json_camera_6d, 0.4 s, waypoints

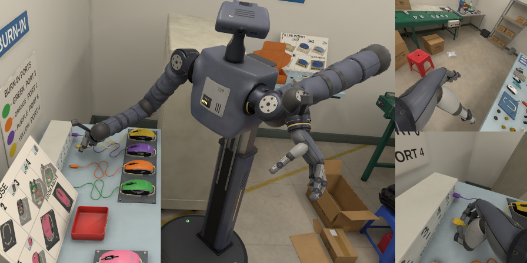R -522 75 1548, -57 71 41, -8 -55 83, 5, tips 18 32 107, 18 60 109, 6 45 62, -10 43 55, -22 42 50. L 240 127 857, -55 82 -18, -83 -53 16, 96, tips 15 12 123, 21 -106 124, 4 -106 125, -13 -107 122, -28 -104 102. Base. Camera 991, 14 -84 -53
{"right": {"position": [-0.522, 0.075, 1.548], "rotation": [-0.816, -0.443, -0.371, -0.080, -0.550, 0.831], "gripper": 0.005, "thumb": [0.018, 0.032, 0.107], "index": [0.018, 0.060, 0.109], "middle": [0.006, 0.045, 0.062], "ring": [-0.010, 0.043, 0.055], "little": [-0.022, 0.042, 0.050]}, "left": {"position": [0.240, 0.127, 0.857], "rotation": [-0.035, -0.240, -0.970, -0.835, -0.527, 0.160], "gripper": 0.096, "thumb": [0.015, 0.012, 0.123], "index": [0.021, -0.106, 0.124], "middle": [0.004, -0.106, 0.125], "ring": [-0.013, -0.107, 0.122], "little": [-0.028, -0.104, 0.102]}, "base": [0.000, 0.000, 0.000]}

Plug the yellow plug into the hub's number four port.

{"right": {"position": [-0.529, 0.078, 1.548], "rotation": [-0.816, -0.445, -0.370, -0.082, -0.543, 0.836], "gripper": 0.000, "thumb": [0.018, 0.039, 0.103], "index": [0.019, 0.051, 0.104], "middle": [0.006, 0.045, 0.062], "ring": [-0.011, 0.043, 0.055], "little": [-0.021, 0.042, 0.050]}, "left": {"position": [0.240, 0.126, 0.858], "rotation": [-0.035, -0.240, -0.970, -0.835, -0.527, 0.161], "gripper": 0.096, "thumb": [0.015, 0.012, 0.123], "index": [0.021, -0.106, 0.124], "middle": [0.004, -0.106, 0.125], "ring": [-0.013, -0.107, 0.122], "little": [-0.028, -0.104, 0.102]}, "base": [0.000, 0.000, 0.000]}
